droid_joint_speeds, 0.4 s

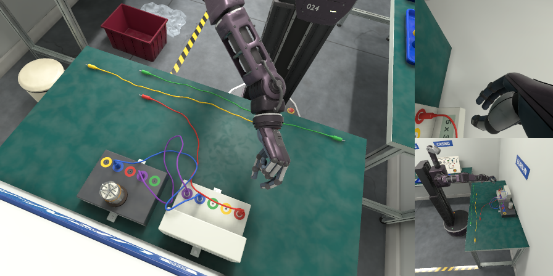R joints 105 31 -126 88 13 -31 60, 690 -102 194, 69 -27 -68, 58 76 29, 17, tips 12 25 105, 20 54 105, 6 54 105, -8 34 55, -18 33 50. Torso joints 639. Base. Camera 876 -212 713, -44 -5 -90, -23 97 6

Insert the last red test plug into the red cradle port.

[0.01, -0.01, 0.00, 0.01, 0.01, -0.01, 0.00, 0.79, 0.000, 0.000, 0.000, 0.000, 0.000, 0.000, 0.000, 0.000, 0.000, 0.000, 0.000, 0.000, 0.000, 0.000, 0.000, 0.000, 0.047, -0.172, 0.001]
